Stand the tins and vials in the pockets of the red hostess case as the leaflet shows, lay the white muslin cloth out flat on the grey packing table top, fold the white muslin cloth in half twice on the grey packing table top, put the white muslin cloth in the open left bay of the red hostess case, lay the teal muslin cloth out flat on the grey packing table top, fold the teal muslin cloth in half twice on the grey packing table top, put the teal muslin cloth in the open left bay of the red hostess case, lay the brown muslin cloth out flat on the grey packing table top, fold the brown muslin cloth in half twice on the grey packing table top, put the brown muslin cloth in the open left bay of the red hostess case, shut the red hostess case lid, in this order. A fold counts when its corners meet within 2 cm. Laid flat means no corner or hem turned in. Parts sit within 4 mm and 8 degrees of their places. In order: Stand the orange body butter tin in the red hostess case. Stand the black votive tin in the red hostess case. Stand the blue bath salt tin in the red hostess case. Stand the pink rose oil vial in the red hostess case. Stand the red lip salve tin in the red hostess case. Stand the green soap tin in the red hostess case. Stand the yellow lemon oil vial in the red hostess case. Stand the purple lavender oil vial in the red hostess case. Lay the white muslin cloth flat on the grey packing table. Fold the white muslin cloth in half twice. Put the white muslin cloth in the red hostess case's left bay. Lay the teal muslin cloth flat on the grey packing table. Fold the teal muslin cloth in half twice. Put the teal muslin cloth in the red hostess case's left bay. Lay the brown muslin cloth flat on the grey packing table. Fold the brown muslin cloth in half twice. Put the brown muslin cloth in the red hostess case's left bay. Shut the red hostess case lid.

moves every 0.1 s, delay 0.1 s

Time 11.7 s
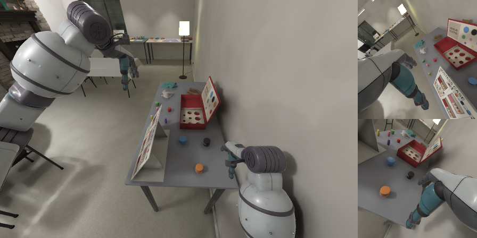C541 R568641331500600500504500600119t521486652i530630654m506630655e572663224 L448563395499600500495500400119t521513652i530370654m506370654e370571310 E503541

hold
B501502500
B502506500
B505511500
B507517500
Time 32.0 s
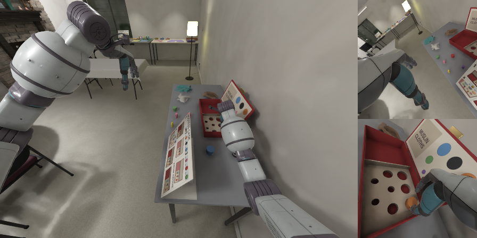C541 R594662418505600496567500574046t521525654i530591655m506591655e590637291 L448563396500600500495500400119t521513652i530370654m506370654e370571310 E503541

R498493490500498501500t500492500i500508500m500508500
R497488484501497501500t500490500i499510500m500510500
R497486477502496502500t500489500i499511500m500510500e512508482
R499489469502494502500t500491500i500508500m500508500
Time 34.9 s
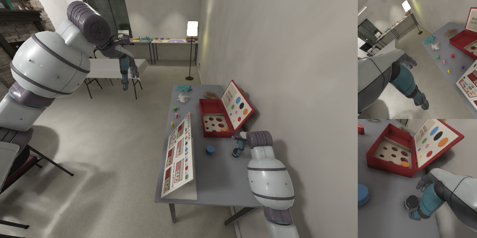C541 R604665367500600500542500591078t521508654i530607655m506607655e598656240 L448563396500600500495500400119t521513652i530370654m506370654e371571310 E503541

hold
hold
R500500500500500500500
R500500500
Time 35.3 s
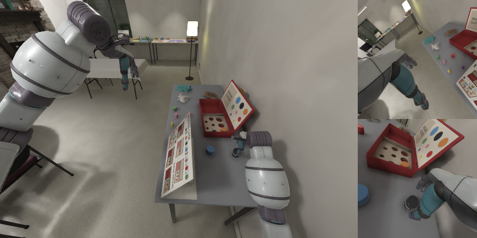C541 R604665367500600500542500591078t521508654i530607655m506607655e592658241 L448563396500600500495500400119t521513652i530370654m506370654e371571310 E503541

hold
R500501500i500499500m500498500
R500503500t500504500i500496500m500495500
R500505500
R500508500i500496500m500496500
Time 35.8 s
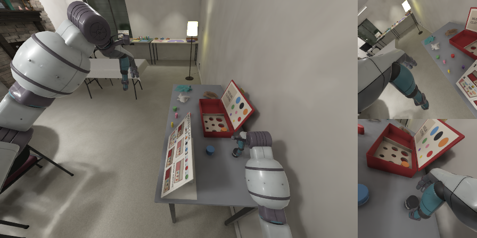C541 R604665367500600500542500591076t521509654i530606655m506605655e592658241 L448563396500600500495500400119t521513652i530370654m506370654e371571310 E503541

R500512500t500503500i500497500
R500515500
R500516500m500499500
R500514500t500505499i500496499m500498499
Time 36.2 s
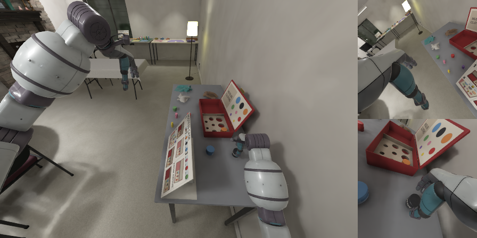C541 R604669367500600500542500591068t521513654i530602655m506601655e591659239 L448563396500600500495500400119t521513652i530370654m506370654e370571310 E503541

R500512500t500501500i501500500m499500500
R500509500i500501500m500501500
R500506500t500498500m500501500
hold
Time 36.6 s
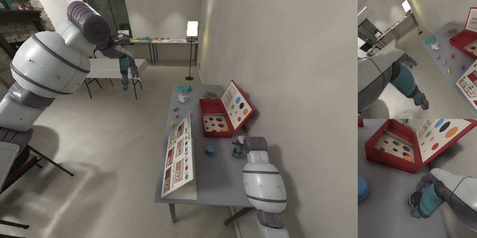C541 R604675367500600500542500591065t521515653i530601655m506601655e590659237 L448563396500600500495500400119t521513652i530370654m506370654e370571310 E503541

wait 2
Rt500504500i500497500m500497500
Rt500506500i500495500m500495500
Ri500495500
Rt500504500i500495500m500495500
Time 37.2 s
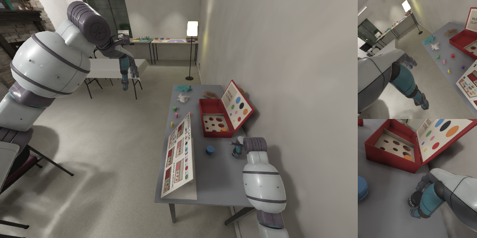C541 R604676367500600500542500591061t522517653i530599655m506599654e590659237 L448563396500600500495500400119t521513652i530370654m506370654e370571310 E503541

Rt500504500i500495500m500495500
Ri500495500m500495500
Rt500504500i500495500m500495500
Rt500504500i500495500m500495500
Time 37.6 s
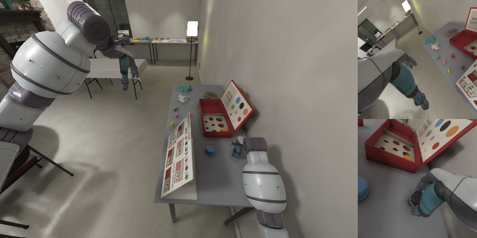C541 R604676367500600500542500591051t522522653i530593655m506593654e590659237 L448563396500600500495500400119t521513652i530370654m506370654e371571310 E503541

Rt500504500i500495500m500495500
Rt500501500i500499500m499500500
Rt500506499i500497499m500500499
Rt500511498i500494499m500498499
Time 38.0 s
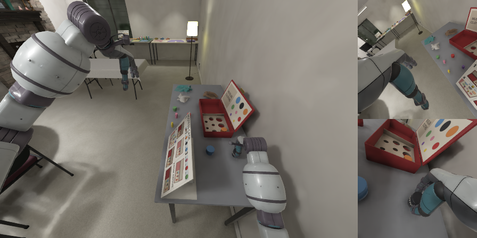C541 R604676367500600500542500591045t522523654i530589655m505589655e590659237 L448563396500600500495500400119t521513652i530370654m506370654e371571310 E503541

Rt501512498i500493499
Rt501512498i500491498m500495499
hold
hold
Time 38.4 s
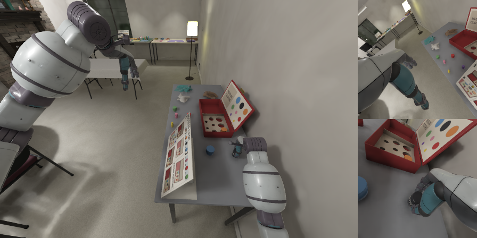C541 R604676367500600500542500591043t521526653i530589655m506589654e590659237 L448563396500600500495500400119t521513652i530370654m506370654e371571310 E503541

R500494500t501512498
R499487500
R498478500
R496473501
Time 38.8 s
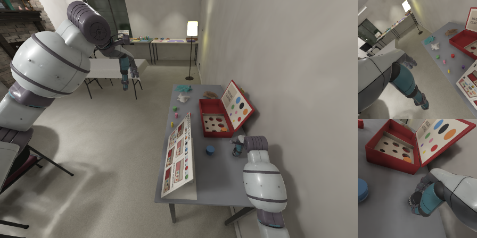C541 R604672367500600500542500591043t521525653i530588654m505589654e590659237 L448563396499600500495500400119t521513652i530370654m506370654e370571310 E503541

R491469507
R487468515
R485472524
R484478530
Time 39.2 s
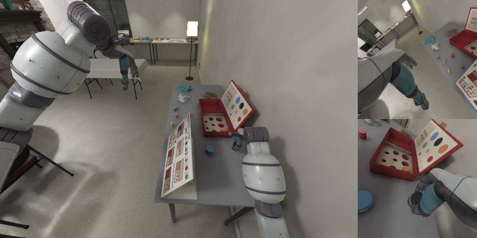C541 R600659372500600500542500591043t521525653i530588654m505589654e590658246 L448563396499600500495500400119t521513652i530370654m506370654e370571311 E503541

R486484535
R489488537500499500500
R492492539
R494494540501499500500
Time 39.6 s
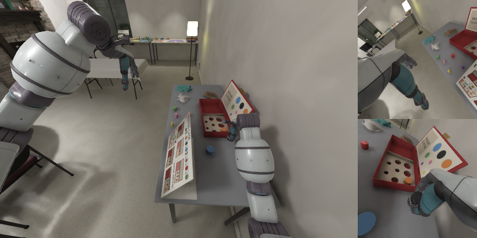C541 R594653387500600499541501591043t521525653i530588654m505589654e587654262 L448563396499600500495500400119t521513652i530370654m506370654e371571310 E503541

R498496540501499500500
R501498540
R503500541
R503501541e501483530
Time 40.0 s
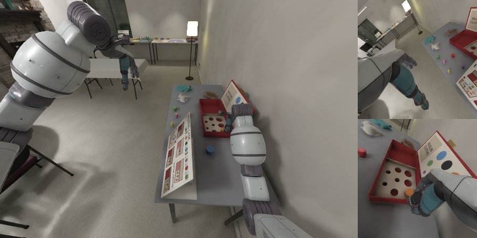C541 R594652404500600499541501591043t521525653i530588654m505589654e586647277 L448563396499600500495500400119t521513652i530370654m506370654e371571310 E503541

R504502541e508481528
R505504540e509480527
R506506539e508479525
R505510538e503480524
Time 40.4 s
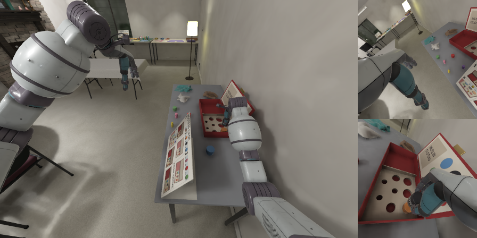C541 R595653420500600499541501591043t521525653i530588654m505589654e588639290 L448563395499600500495500400119t521513652i530370654m506370654e371571310 E503541

R504517534
R503525527
R502528515
R501526505
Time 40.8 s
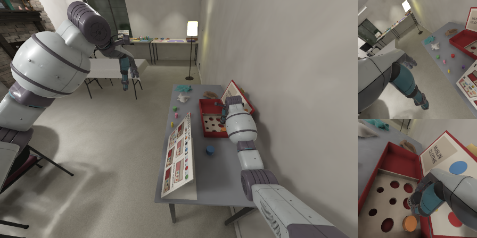C541 R597662435499600499541501591043t521525653i530588654m505589654e587631300 L448563396499600500495500400119t521513652i530370654m506370654e371571310 E503541

R500522499
R500515498
R500507500
hold
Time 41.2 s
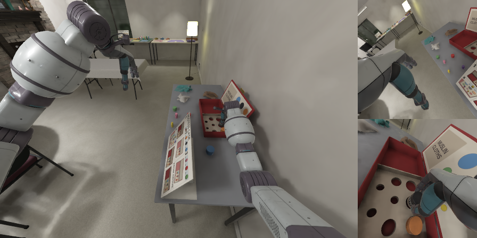C541 R597669436499600500541500591043t521525653i530588654m505589654e586632299 L448563395499600500495500400119t521513652i530370654m506370654e370571311 E503541

hold
hold
R500501500
R500502500
R500503500
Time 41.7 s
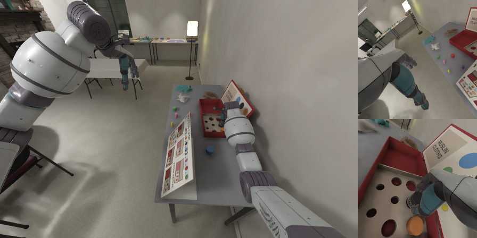C541 R597670436500600500541500591043t521525653i530588654m505589654e586633299 L448563396500600500495500400119t521513652i530370654m506370654e370571310 E503541

R500503500
R500504500
R500504500
hold
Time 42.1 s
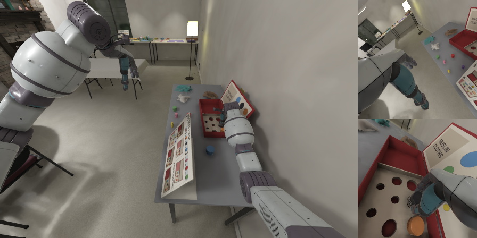C541 R597671436499600500541500591043t521525653i530588654m505589654e586633298 L448563396500600500495500400119t521513652i530370654m506370654e371571310 E503541

hold
hold
R500503500
R500506500
R500506500
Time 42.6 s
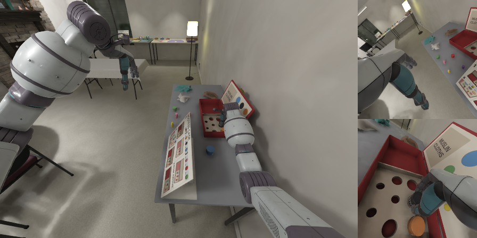C541 R597672436499600500541500591043t521525653i530588654m505589654e586633298 L448563396500600500495500400119t521513652i530370654m506370654e371571310 E503541

R500504500
R500502500
hold
hold
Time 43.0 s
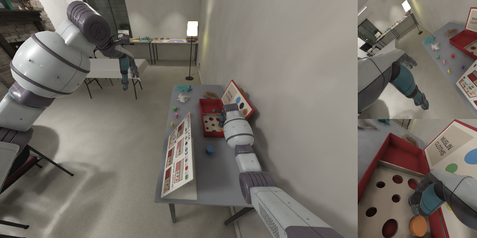C541 R597675436499600500541500591043t521525653i530588654m505589654e586633298 L448563396500600500495500400119t521513652i530370654m506370654e370571310 E503541

Rt501509498i499494499m501497499
R500500500t500503500i500498500m500499500
R500501500t500499500i500501500m500501500
hold
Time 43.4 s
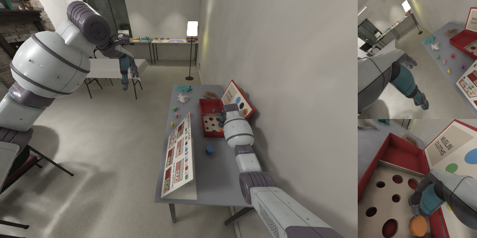C541 R597675436499600500541500591044t521525653i530589655m506589654e586633298 L448563396500600500495500400119t521513652i530370654m506370654e370571310 E503541

Ri500501500m500501500
Rt500499500i500501500m500501500
Rt500497500i500503500m500503500
Rt500495500i500506500m500505500
Rt500497500i500505500m500505500
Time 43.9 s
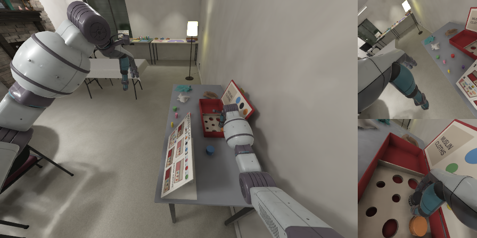C541 R597675436499600500541500591048t521522653i530591655m506591654e586633298 L448563396500600500495500400119t521513652i530370654m506370654e370571310 E503541

Rt500499500
hold
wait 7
R500491500
R500482500
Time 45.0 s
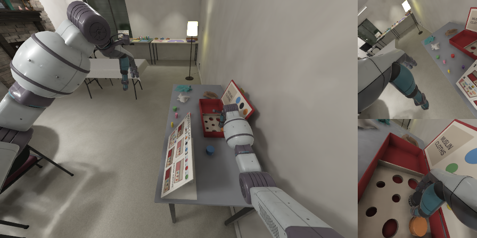C541 R597675436499600500541500591056t521520653i530596655m505596654e586633298 L448563396500600500495500400119t521513652i530370654m506370654e371571310 E503541

R499477500
R498479499
R496479500
R495480500
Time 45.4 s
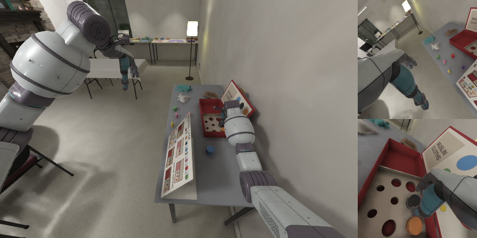C541 R597667436500600501541500591056t521520653i530596655m505596654e586632299 L448563396500600500495500400119t521513652i530370654m506370654e370571311 E503541

R496488500
R498496500
hold
hold
